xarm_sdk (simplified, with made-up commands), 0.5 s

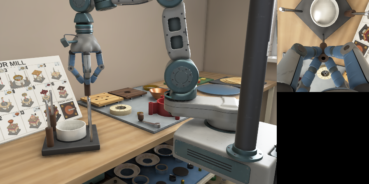R 473 275 212, 0 0 -100, 87 -50 0, 15, tips 0 -16 158, 18 0 157, 0 18 158, -17 0 157. Base. Camera -274 786 397, 67 -70 -26, -72 -69 0
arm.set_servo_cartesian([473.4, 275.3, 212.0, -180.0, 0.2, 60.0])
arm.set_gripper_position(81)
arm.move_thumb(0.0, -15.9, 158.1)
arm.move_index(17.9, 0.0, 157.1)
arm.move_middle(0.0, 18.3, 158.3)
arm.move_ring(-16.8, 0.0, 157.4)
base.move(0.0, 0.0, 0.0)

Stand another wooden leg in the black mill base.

arm.set_servo_cartesian([473.4, 275.7, 148.1, -180.0, 0.1, 60.0])
arm.set_gripper_position(2)
arm.move_thumb(0.0, -7.7, 154.6)
arm.move_index(7.8, 1.0, 151.6)
arm.move_middle(-1.0, 3.3, 150.3)
arm.move_ring(-4.8, 1.0, 150.4)
